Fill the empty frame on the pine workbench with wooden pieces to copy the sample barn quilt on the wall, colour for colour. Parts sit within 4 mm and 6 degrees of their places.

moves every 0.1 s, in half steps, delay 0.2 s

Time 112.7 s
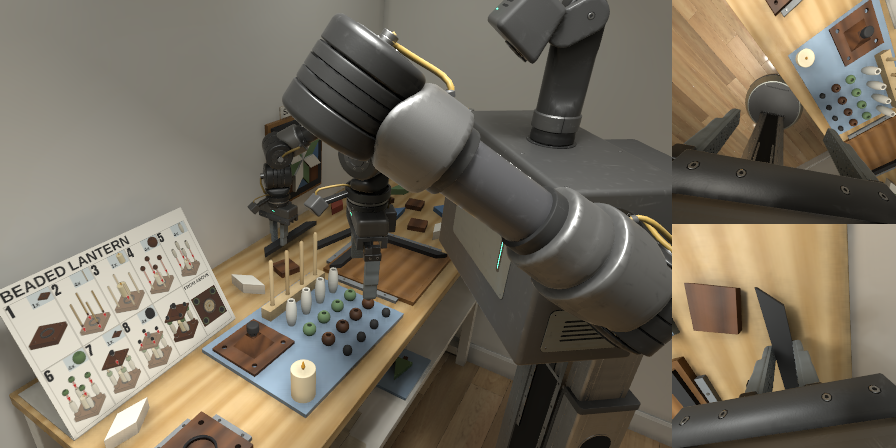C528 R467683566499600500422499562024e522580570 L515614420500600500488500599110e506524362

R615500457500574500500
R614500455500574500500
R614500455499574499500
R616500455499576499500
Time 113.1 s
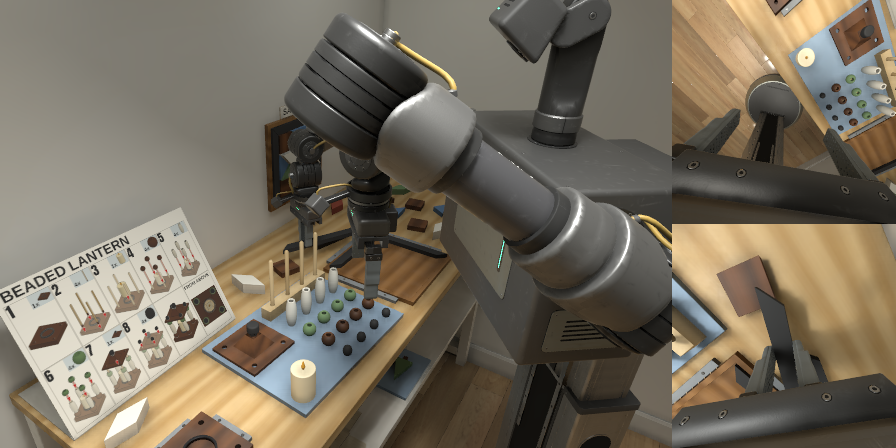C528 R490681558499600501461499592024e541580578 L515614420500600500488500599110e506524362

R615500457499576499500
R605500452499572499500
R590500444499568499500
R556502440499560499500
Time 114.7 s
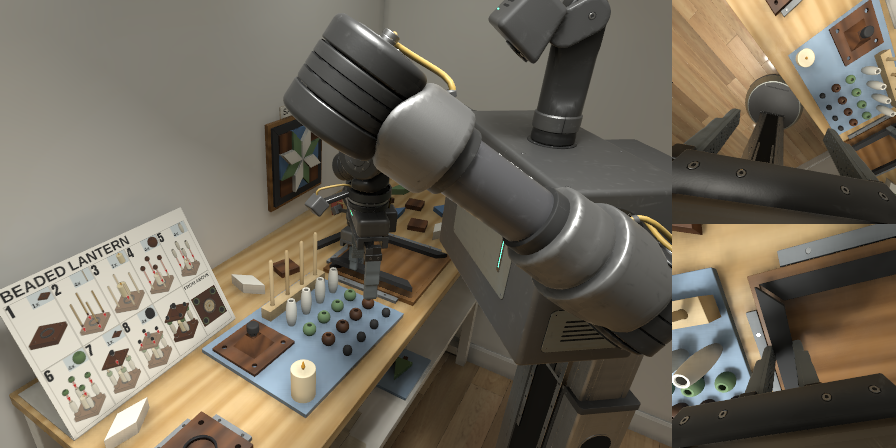C528 R520684535500600500554500584024e548582580 L515614420500600500488500599110e506524362

R497518500
R497522500
R500522500
R501516499
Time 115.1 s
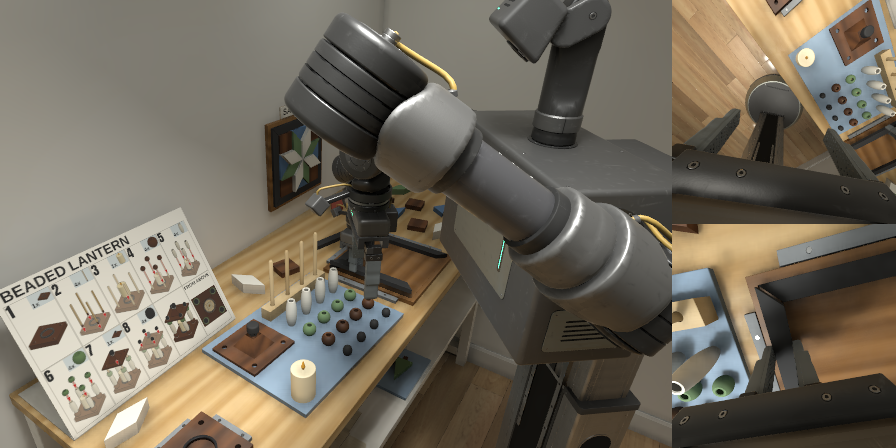C528 R520687536500600500554500584024e546583579 L515614420500600500488500599110e506524362

R501510499
R501506499
R499502499
R497500497
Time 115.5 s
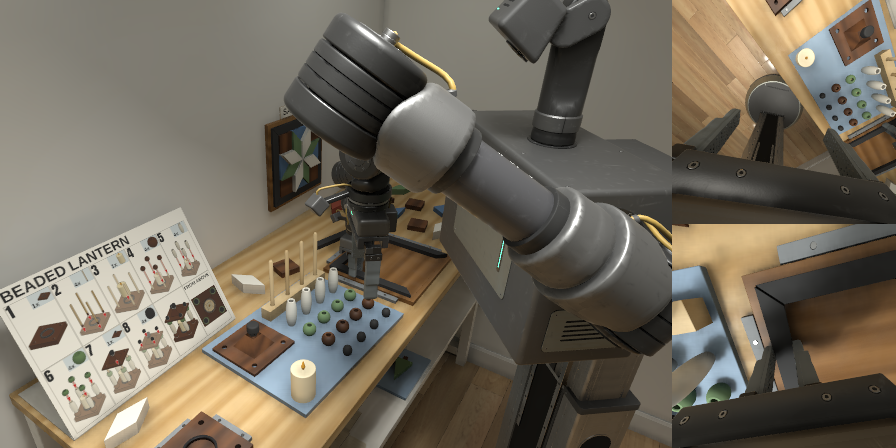C528 R520690536500600500554500584024e545584579 L515614420500600500488500599110e506524362

hold
hold
R499500499500500500540
R499500499500500500540
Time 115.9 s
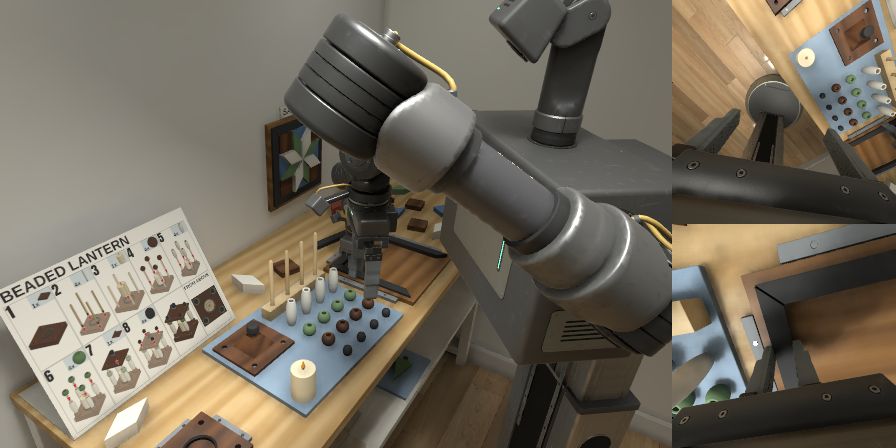C528 R520690535500600500554500584024e544584578 L515614420500600500488500599110e506524362

R499500499500500500540
R501500499500500500535
hold
hold
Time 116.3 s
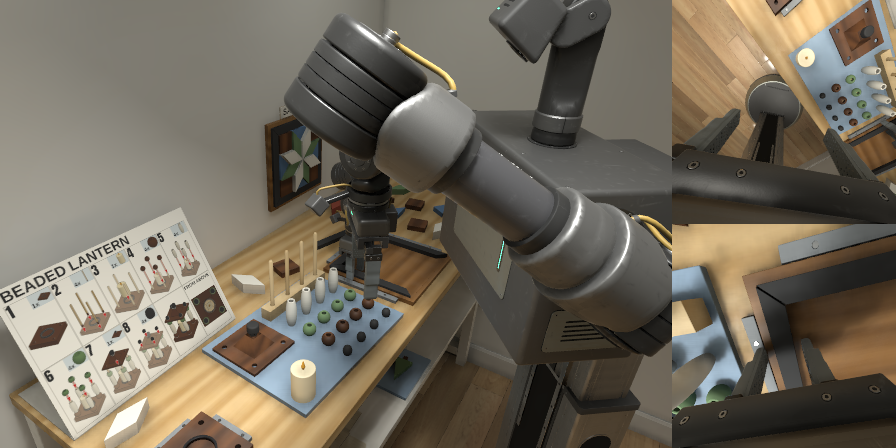C528 R520691535500600501554500584060e544584578 L515614420500600500488500599110e506524362

R500500500
hold
R499488501
R497468503
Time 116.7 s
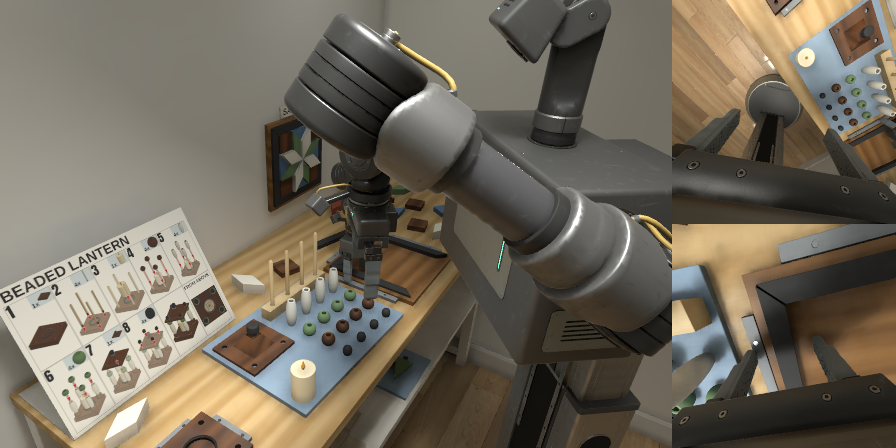C528 R520691535500600500554500584073e544584578 L515614420500600500488500599110e506524362

R481458515500504500500
R456460535500508500500
R431472555500512500500
R414486569500516500500
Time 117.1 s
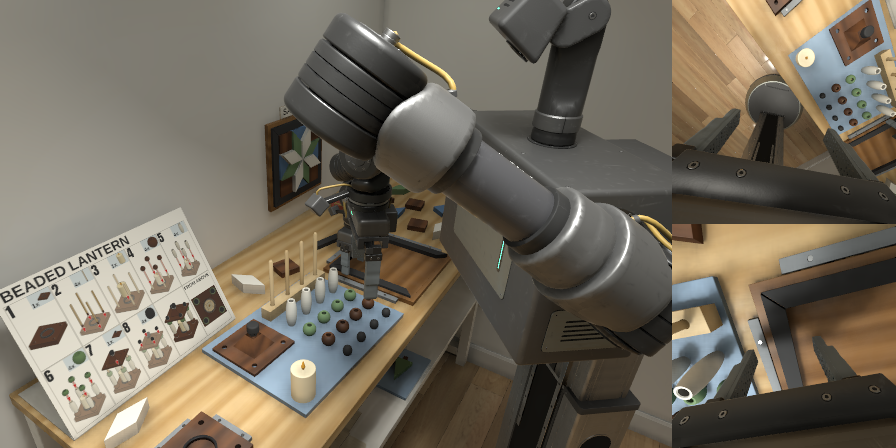C528 R515683539500600500556500583073e547582579 L515614420500600500488500599110e506524362

R400496568500518500500
R390498555500518500500e438496483
R385498532500518500500e419494474
R379498508501518501500
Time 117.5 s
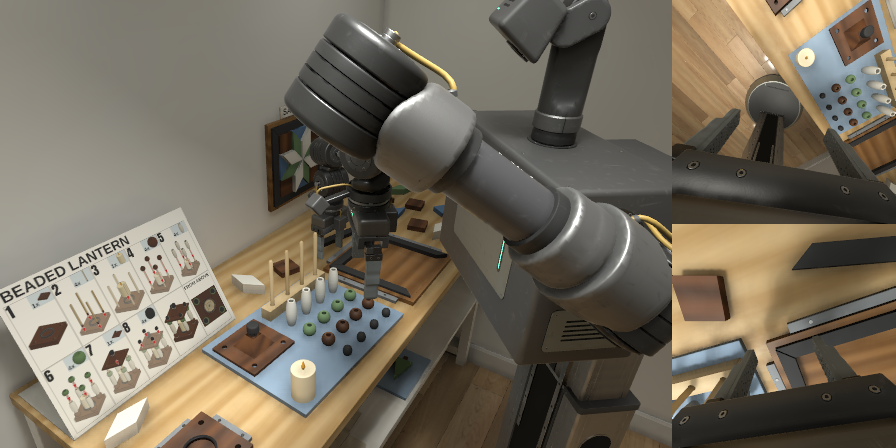C528 R496682552500600500566500575073e541581578 L515614420500600500488500599110e506524362

R382500487503518500500
R392500472503516500500
R422500463501514501500
R471498459500512500500
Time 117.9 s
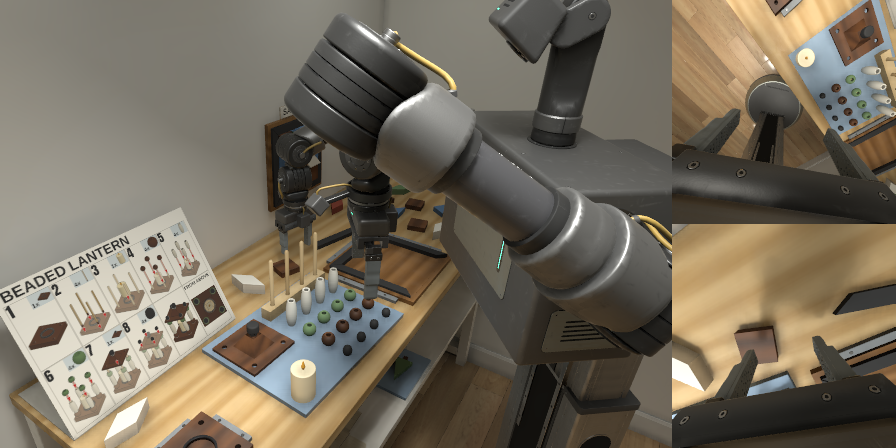C528 R472682551500600500575500566073e521581569 L515614420500600500488500599110e506524362

R509498465500508500500
R519498477501504501500
R516500488
R507500496500502500500
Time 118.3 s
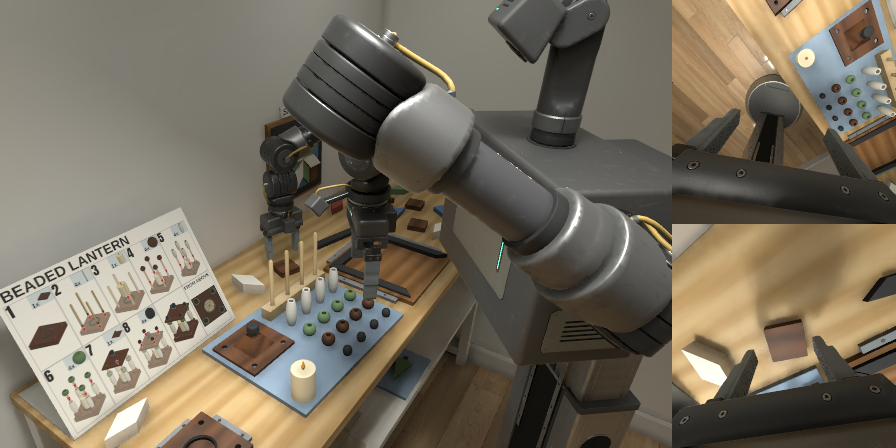C528 R469681544500600500579500561073e517582566 L515614420500600500488500599110e506524362

R501500499
hold
hold
R500516500
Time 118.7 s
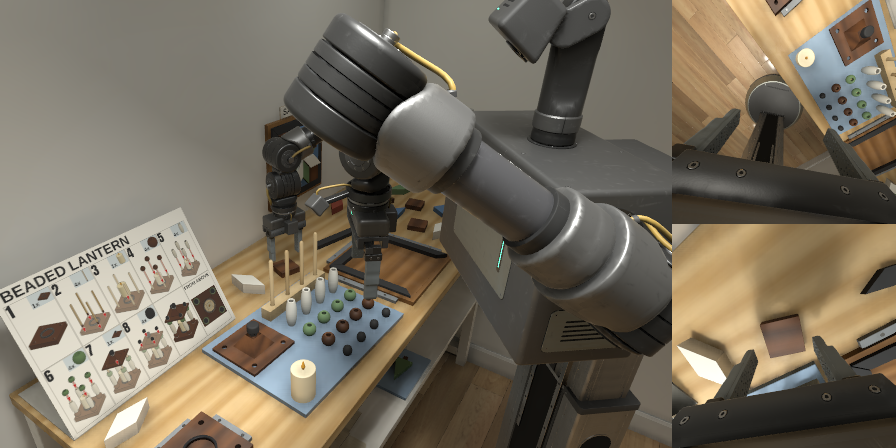C528 R470681543500600500579500561073e518582567 L515614420500600500488500599110e506524362

R500534500
R500540500
R499536501
R500524500
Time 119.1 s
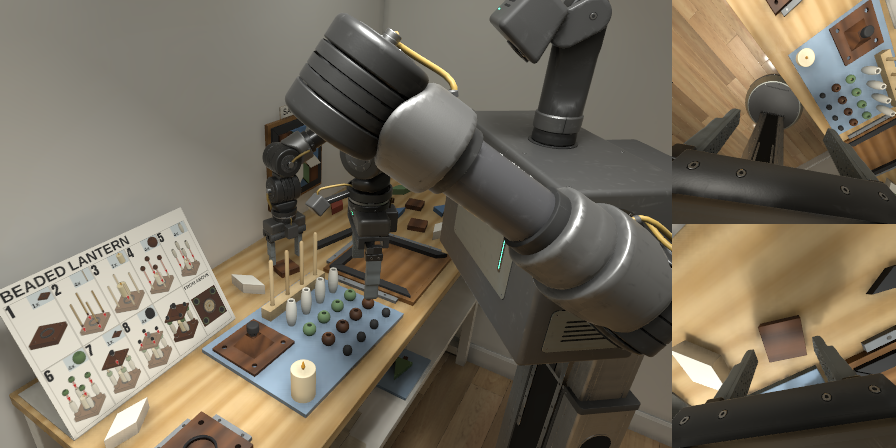C528 R470687543500600500579500561073e516584566 L515614420500600500488500599110e506524362

R500514500
hold
R501502499
hold
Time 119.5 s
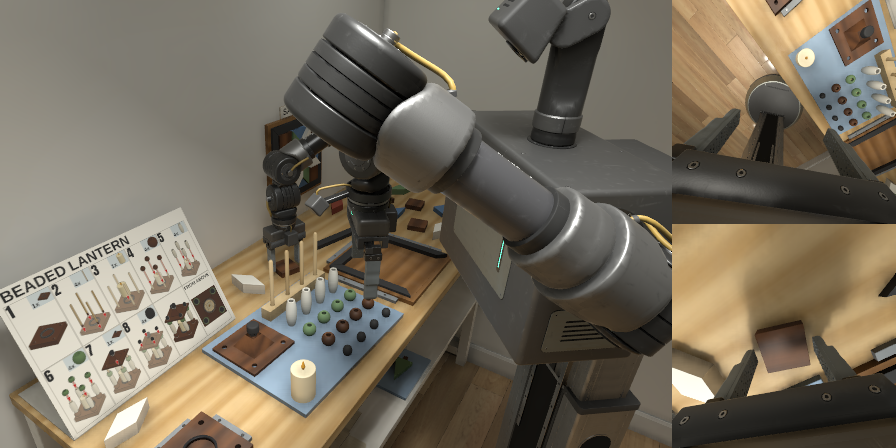C528 R470690544500600500579500561073e515586565 L515614420500600500488500599110e506524362

hold
hold
R500498500500500500460
R500498500500500500460
R500500500500500500460
